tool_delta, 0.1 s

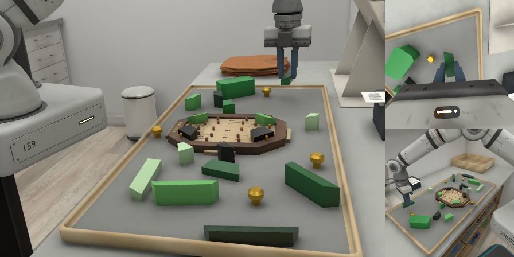R 230 258 1040, 1 100 0, 92 -1 -38, 21. Camera 340, -2 35 93, 100 7 0

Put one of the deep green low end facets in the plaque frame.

R445470487501500497479
